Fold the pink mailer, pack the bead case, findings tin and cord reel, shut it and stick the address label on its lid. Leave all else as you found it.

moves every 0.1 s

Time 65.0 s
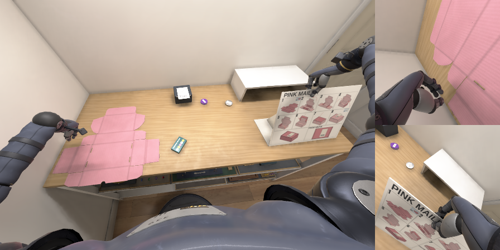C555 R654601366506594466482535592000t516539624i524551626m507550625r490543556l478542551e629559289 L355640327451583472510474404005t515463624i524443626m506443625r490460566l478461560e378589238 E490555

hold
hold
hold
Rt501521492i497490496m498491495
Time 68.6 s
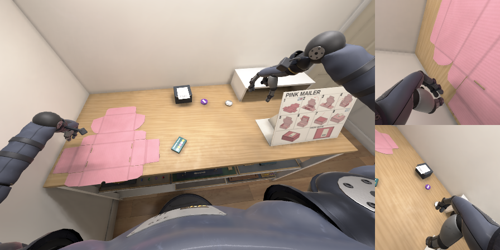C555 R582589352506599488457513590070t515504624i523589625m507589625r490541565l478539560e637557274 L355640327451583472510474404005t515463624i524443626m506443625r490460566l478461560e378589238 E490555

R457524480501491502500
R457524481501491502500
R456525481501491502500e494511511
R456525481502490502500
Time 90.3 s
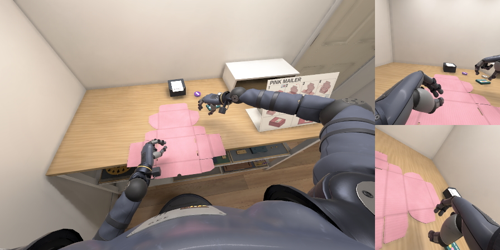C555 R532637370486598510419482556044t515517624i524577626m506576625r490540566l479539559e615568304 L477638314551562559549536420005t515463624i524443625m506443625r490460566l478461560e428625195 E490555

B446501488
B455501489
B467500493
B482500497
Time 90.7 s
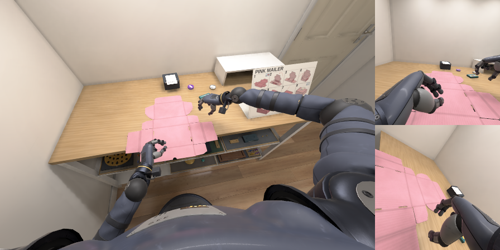C554 R531636371486598511419482556044t515517624i524577626m506576625r490540566l479539559e615568305 L477637315551562560549536421005t515463624i524443625m506443625r490460566l478461560e428625196 E490555

hold
hold
hold
hold
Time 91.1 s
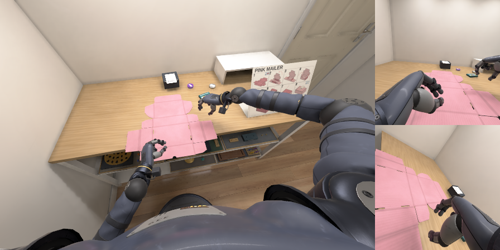C555 R532637370486598510419482556044t515517624i524577626m506576625r490540566l479539559e615568302 L477638314551562559549536420005t515463624i524443625m506443625r490460566l478461560e429625193 E490555

hold
hold
hold
hold
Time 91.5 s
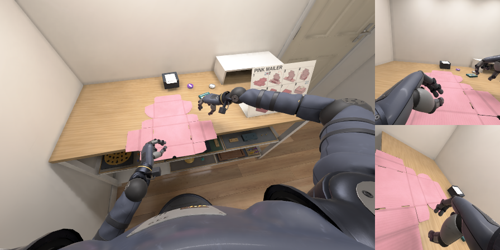C555 R532637370486598510419482556044t515517624i524577626m506576625r490540566l479539559e615568303 L477638314551562559549536420005t515463624i524443625m506443625r490460566l478461560e429625194 E490555

hold
hold
R500502499 L500502499
R500509500e500509500 L500509500e500509500
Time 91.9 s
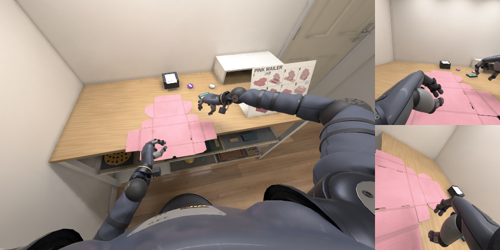C555 R532637370486598511419482556044t515517624i524577626m506576625r490540566l479539559e615568303 L477638314551562559549536420005t515463624i524443625m506443625r490460566l478461560e429625194 E490555

R500517500e500518500 L500517501e500518501
R500521500e500522500 L500521501e499522501
R500518500e500519500 L500518500e499520500
R500512500e500513500 L500512499e499514500
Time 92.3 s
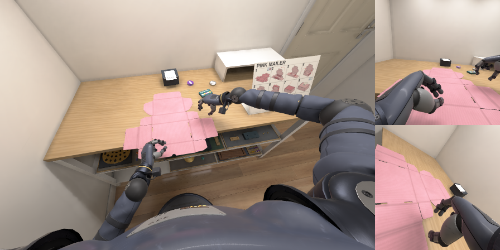C555 R532637370486598510419482556044t515517624i524577626m506576625r490540566l479539559e615569303 L477638314551562559549536420005t515463624i524443625m506443625r490460566l478461560e429626194 E490555

Le500505500
hold
hold
hold
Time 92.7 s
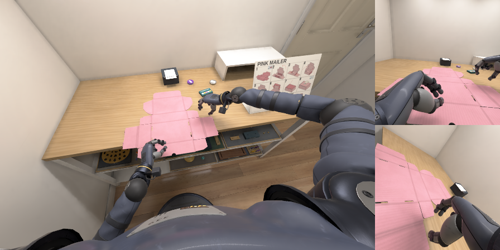C555 R532637370486598511419482556044t515517624i524577626m506576625r490540566l479539559e615568303 L477638314551562559549536420005t515463624i524443625m506443625r490460566l478461560e429625194 E490555

hold
Re500504499
Re501513495
Re501521492
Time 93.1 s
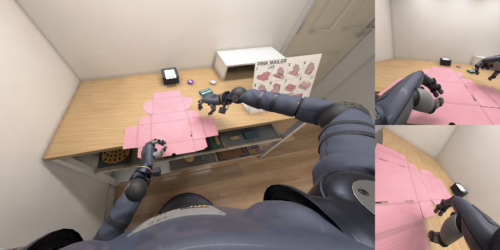C555 R532637370486598510419482556044t515517624i524577626m506576625r490540566l479539559e615570302 L477638314551562559549536420005t515463624i524443625m506443625r490460566l478461560e429625194 E490555

Re500523491
Re498524491
R499500500e497524491
Re496525490
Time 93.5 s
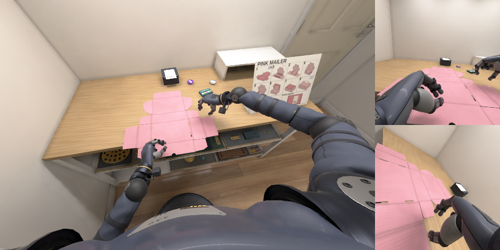C555 R531637370486598510419482556044t515517624i524577626m506576625r490540566l479539559e615580298 L477638314551562559549536420005t515463624i524443625m506443625r490460566l478461560e429625194 E490555

Re494526490
Re493525490
Re491525490
Re489526490
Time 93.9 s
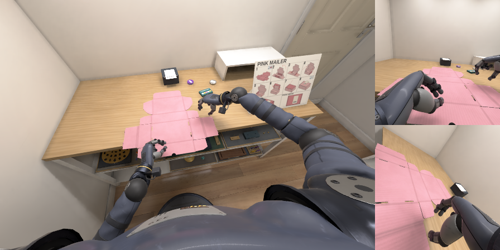C555 R531637370486598510419482556044t515517624i524577626m506576625r490540566l479539559e612591294 L477638314551562559549536420005t515463624i524443625m506443625r490460566l478461560e429625194 E490555

R500500500e487527490
Re484527490
Re481527490
Re478526490
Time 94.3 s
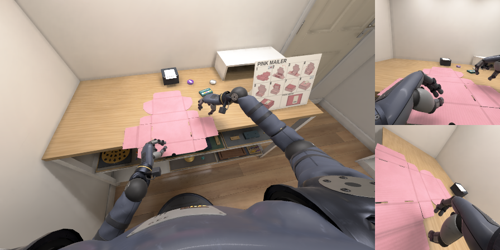C555 R532637370485598510419482556044t515517624i524577626m506576625r490540566l479539559e605603290 L477638314551562559549536420005t515463624i524443625m506443625r490460566l478461560e428625194 E490555

Re476526490
Re473525491
Re470524492
Re470520493
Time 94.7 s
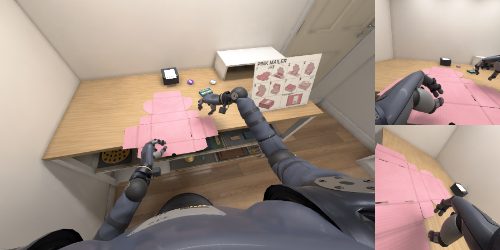C555 R532637370485598510419482556044t515517624i524577626m506576625r490540566l479539559e593614286 L477638314551562559549536420005t515463624i524443625m506443625r490460566l478461560e429625194 E490555

R500500500e480512495
Re492504499
hold
hold
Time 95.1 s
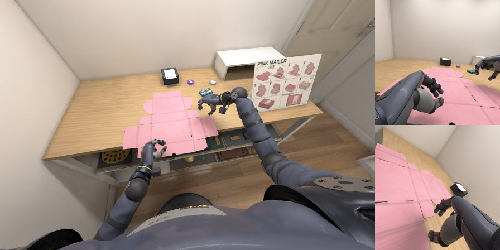C555 R532637370486598510419482556044t515517624i524577626m506576625r490540566l479539559e588617284 L477638314551562559549536420005t515463624i524443625m506443625r490460566l478461560e429625194 E490555

hold
R499499504495505503500 L502515500
R499499508489510506500 L504531500
R499499510487513507500 L504538500
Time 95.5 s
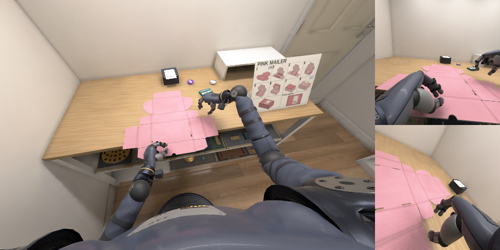C555 R531637372481598502426484566044t515517624i524577626m506576625r490540566l479539559e587617286 L478646314551562559549536420005t515463624i524443625m506443625r490460566l478461560e433625193 E490555

R499499509487513506500 L502535500
R498499509487513506500 L500522500
R498499509487512507500
R499499510488512507500
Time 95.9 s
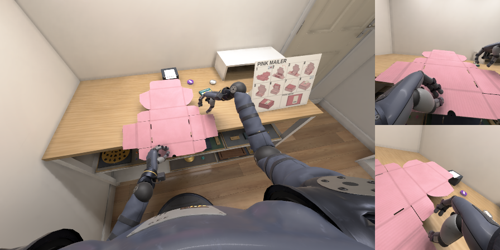C555 R530636376470595487441492581044t515517624i524577626m506576625r490540566l479539559e582615290 L478654314551562559549536420005t515463624i524443625m506443625r490460566l478461560e439626191 E490555

R499500509488513506500
R499500509487513506500 L500501500
R499499509487513507500
R499499509488512507500 Lm500501500
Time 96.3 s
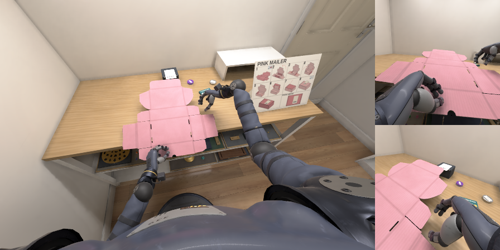C555 R529636379457587477458504591044t515517624i524577626m506576625r490540566l479539559e578614294 L478654314551562559549536420005t515463624i524443625m506443625r490460566l478461560e439626191 E490555

R499500509488512506500
R499500509487513506500
R499500508487513507500
R499501508487512507500 L500500500
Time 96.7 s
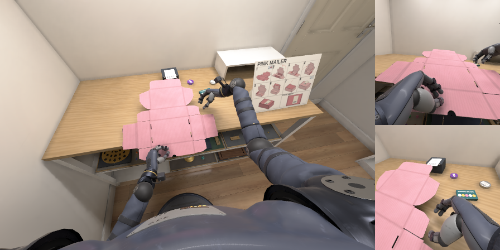C555 R528635383444577470475518595044t515517624i524577626m506576625r490540566l479539559e575612297 L478654314551562559549536420005t515463624i524443625m506443625r490460566l478461560e439626191 E490555

R500500508488512506500 Lm501501500
R499500508488513506500
R499500508487513507500
R499500508487512507500
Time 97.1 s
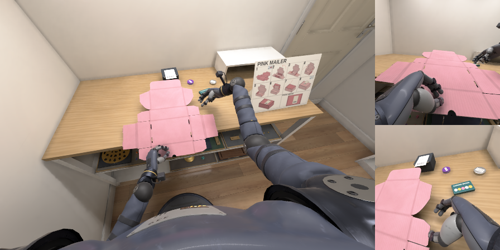C555 R527635386431564468490535593044t515517624i524577626m506576625r490540566l479539559e572610300 L478654314551562559549536420005t515463624i524443625m507444625r490460566l478461560e439626191 E490555

R499500508488512506500
R499500508488513506500
R499500507487513506500 Lm499500499
R499501507487512507500
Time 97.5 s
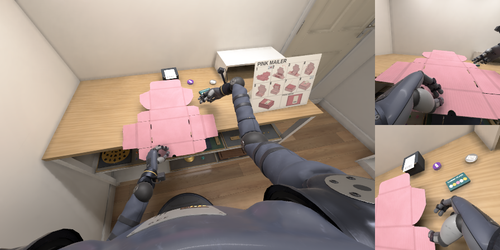C555 R527635389419551471503552585044t515517624i524577626m506576625r490540566l479539559e570608302 L478654314551562559549536420005t515463624i524443625m507444625r490460566l478461560e439626191 E490555

R499501507487512507500 Lm499499499
R499500507487512506500 Lm499499500
R498500507487513506500
R498501507488513507500
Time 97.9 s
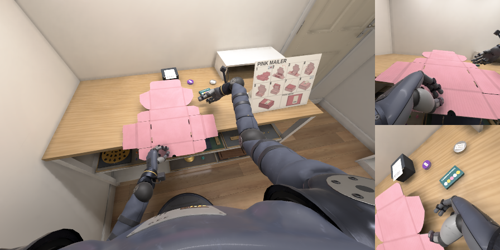C555 R526634392411539477510566574044t515517624i524577626m506576625r490540566l479539559e568606304 L478654314551562559549536420005t515463624i524443625m506443624r490460566l478461560e439626191 E490555

R497501507488512507500 Lm500500501
R497501506487512506500
R495503506487512506500
R490509504489511506500
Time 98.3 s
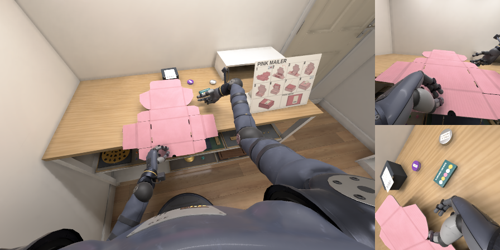C555 R524635396404525490515582556044t515517624i524577626m506576625r490540566l479539559e565605306 L478654314551562559549536420005t515463624i524443625m506444625r490460566l478461560e439626191 E490555

R483513502491510505500 Lm501499501
R478510499
R475503497498502501500
R475499496 Lm500498501
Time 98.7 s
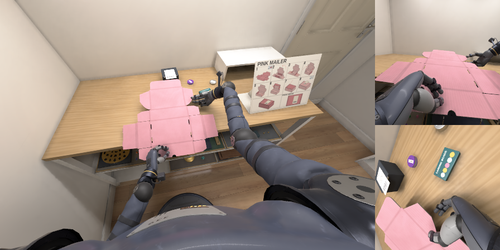C555 R514638396402521495516586549044t515517624i524577626m506576625r490540566l479539559e560607305 L478654314551562559549536420004t515463624i524443625m507444625r490460566l478461560e439626191 E490555

R475499495
R476497496
R477495496
R486497498
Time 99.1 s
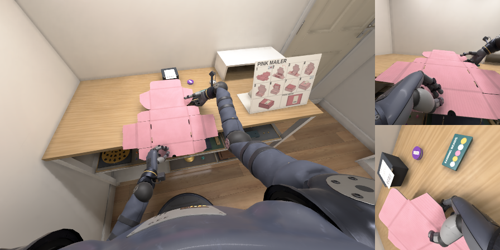C555 R505637394402521495516586549044t515517624i524577626m506576625r490540566l479539559e555608303 L478654314551562559549536420005t515463624i524443625m506444625r490460566l478461560e439626191 E490555

R495499499
Lm500498501
hold
hold
hold
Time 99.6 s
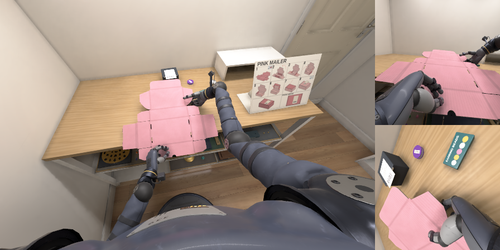C555 R504636394402521495516586549044t515517624i524577626m506576625r490540566l479539559e554608303 L478654314551562559549536420005t515463624i524443625m506443625r490460566l478461560e439626191 E490555

Le493500503
Le482500507
Le475500510
Le472499513
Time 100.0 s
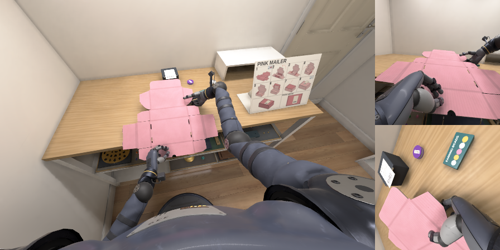C555 R504636394402521495516586549044t515517624i524577626m506576625r490540566l479539559e554608303 L478654314551562559549536420005t515463624i524443625m506443626r490460566l478461560e433626194 E490555

Le469497516
Le467496520
L500492502e468496522
L499475506e473496522
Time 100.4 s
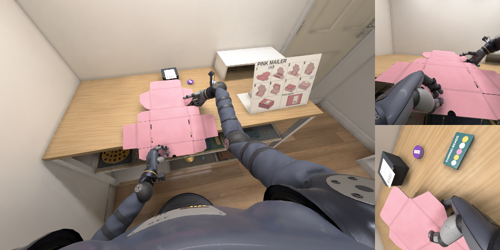C555 R504636394402521495516586549044t515517624i524577626m506576625r490540566l479539559e554608303 L478654314551562559549536421005t515463624i524443625m506443626r490460566l478461560e420624201 E490555

L499468516
L499477530m500501499
L498489541
L498497545e500504543
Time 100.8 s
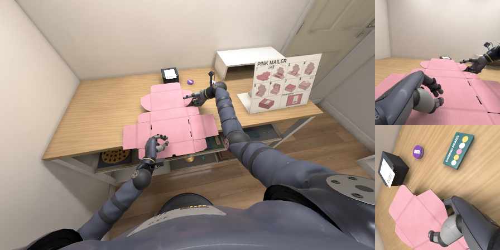C555 R504636394402521495516586549044t515517624i524577626m506576625r490540566l479539559e554608303 L477643324551562559549536420005t515463624i524443625m506442626r490460566l478461560e415625215 E490555

Ri499500499 L498507539
L498524526
L498529513
Ri500499500 L499518504
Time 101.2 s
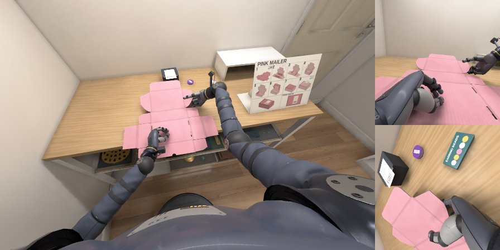C555 R504637394402521495516586549045t515517624i523578625m506577625r490540566l479539559e554608303 L477649339552561560549536421003t517462624i524443625m507444624r490460566l478461560e419627224 E490555

R501494497504500500500 L499513500
R502482490511500501500i500497500e513520480 Lt497503501m499500502
R503473482516500503500i500496500m500498500e524527471 Lt496503501
R504472476518500504500e530526468 Lt495504501m499499503
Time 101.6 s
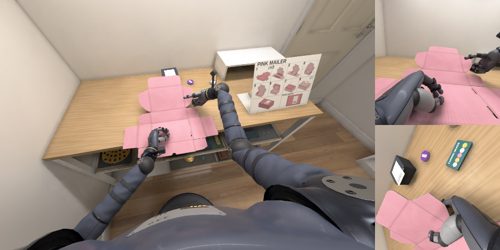C555 R504631390402521497516580558046t515517624i523578625m506578625r490540566l479539559e559615296 L477649339552561560549537421003t518461624i524443625m507444624r490460566l478461560e419628224 E490555

R504476473518500504500i501496500m500497500e532522468
R504480471518499503500e532518467
R504485470518499504500m500495499e524517464 L500511500499498501500t494505500
R504489469518499504500 L500511499502496502500m499497503
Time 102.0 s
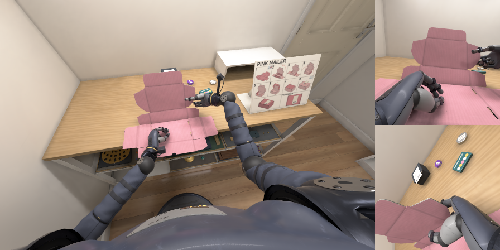C555 R506621377401516503512560579045t515517624i524575625m506579626r490540566l479539559e572624281 L477649340551561561549538422003t517462624i524443625m506445624r490460566l478461560e420628224 E490555

R505493468518499504500m500494499 L500510499504494502500e526509485
R505497467519500504500i500502500 L500509499505492501500t493505501m500496503e531508484
R506501467518500503500 L500508499506492501500e529506486
R505505469518500503500m500495499 L500507499506493502500t493505501m500496502e525505489
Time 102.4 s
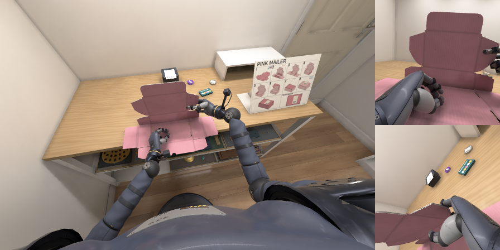C555 R509618362401510506509536593044t515517624i524575625m507577626r490540566l479539559e576630262 L477649339544555571556545430004t517461624i524443625m506442627r490460566l478461560e431631218 E490555

R504509471518499504500 L500506499505494502500t492506501e519504493
R504511471518499504500 Lt491507502m500501499e511502496
R504514471518500503500m499496499 Lm500502498
R504519471518500503500 Lt490508502
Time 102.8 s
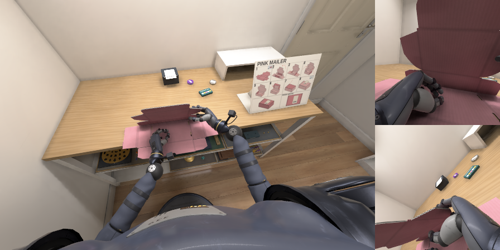C555 R511622349400503508508510599044t515517624i524576625m507576625r490540566l479539559e579631246 L477649339539552576559549436003t517461624i524443625m506442627r490460566l478461560e436632216 E490555

R504524471518499503500e489501467
R505528471518500503500e478501468 Lt490509501
R504524476515500503500m500498499e474501475 Lt490510501
R502513488508500502500e484501488 Lt490510501
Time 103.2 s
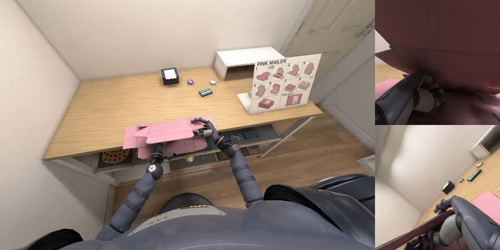C555 R513632337400497508508485599044t515517624i524576625m506577625r490540566l479539559e572632233 L477649339539552576559549436003t517461624i524443625m506443626r490460566l478461560e436632216 E490555

Lt489511501
hold
Rm499494498
Rm499493498 Lt489511501
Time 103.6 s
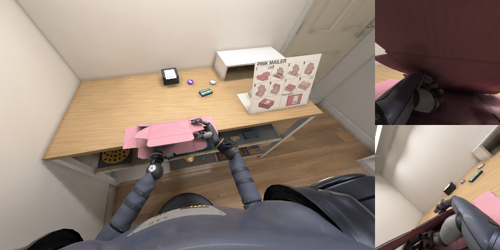C555 R513633336400496508508483598045t515517624i524576625m507579625r490540566l479539559e570632232 L477649339539552576559549436004t516461624i524443625m506443626r490460566l478461560e436632216 E490555

R498496506496500499500 Lt488512501
R497485518489499498500
R495478526485499497500m500494499
R495478528484500497500m500497500 Lt488512501
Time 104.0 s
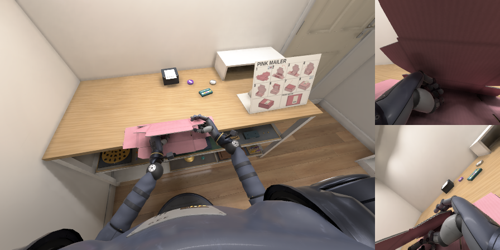C555 R512629341400498507507493599042t515517624i524576625m506573624r490540566l479539559e580631239 L477649339539552576559549436004t516462624i524443625m506443626r490460566l478461560e436632216 E490555

R496481527484500497500m500499500 Lt488512501
R496484527484500497500m500501501e530487542 L499507500
R496487528483501497500m500502501e507493536 Lt488513501
R496490529482501497500m500502501
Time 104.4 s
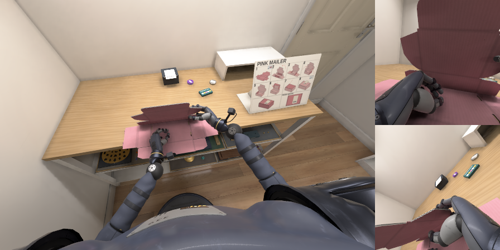C555 R510620354400505506507519598042t515517624i524576625m506573625r490540566l479539559e592626256 L477649339539552576559549436004t515462624i524443625m506443626r490460566l478461560e436632216 E490555

R498492531482501497500m500502500 Lt488513501
R502496532482500497500m500502500
R507499534482500497500m500502500
R513501536483500497500 Lt487513502
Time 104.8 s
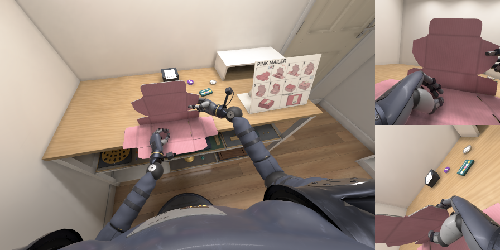C555 R510618365401510505509540591044t515517624i524576625m506575625r490540566l479539559e589623271 L477649339539552576559549436005t515463624i524443625m506443626r490460566l478461560e436632216 E490555

R520502533486500497500
R532502524491500498500
R537501514
R524500506
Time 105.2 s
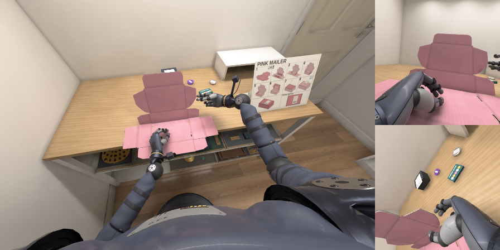C555 R523619377401513503510555583044t515517624i524576625m506576625r490540566l479539559e593617280 L477649339539552576559549436004t515462625i524443625m506443626r490460566l478461560e436632216 E490555

R507501502
Lt488514501
hold
Lt488514500
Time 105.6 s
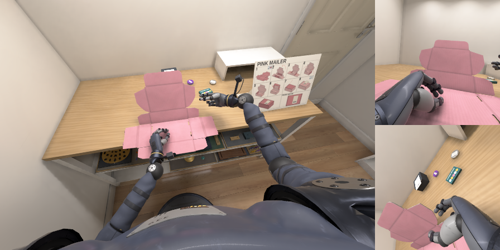C555 R525619378401514503510555583044t515517624i524576625m506576625r490540566l479539559e594617280 L477649339539552576559549436004t515462625i524443625m506443626r490460566l478461560e436632216 E490555

hold
R499502502
R499502503 Lt488514501
hold
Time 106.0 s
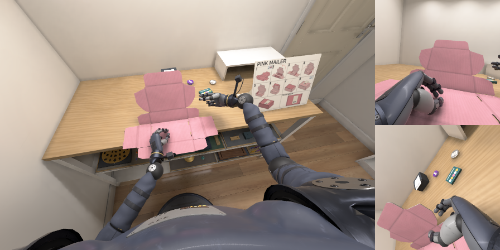C555 R525619378401514503510555583044t515517624i524576625m506576625r490540566l479539559e593617280 L477649339539552576559549436005t515463623i524443625m506443626r490460566l478461560e436632216 E490555

hold
R499501501 Lt489514502
hold
R502501495502500497500t500509500i499492500m500492500 L498501500498501502500t489513502
R507502486508499492500t500512500i499488500m500488500 L497489502496504504500
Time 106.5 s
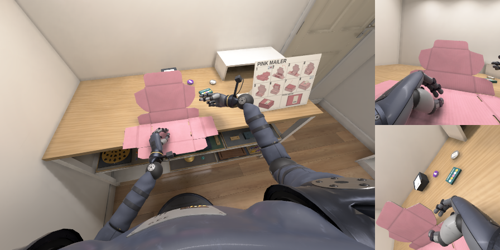C555 R525619377401515503511554583041t515518624i524575625m506575625r490540566l479539559e594617279 L477648339539553575558549435007t514464624i524443625m506443626r490460566l478461560e435632216 E490555

R511502478513497488500t500512500i500488500m500488500 L498484503495508507500
R512501475514497487500t500511500i500488500m500488500 L499488503494512510500t494506500
R512502474514497487500t500510500i500495500m500495500 L498493505493514511500t504496500
R511503475514497487500t500503500i500495500m500495500 L498496506492515511500t509490499
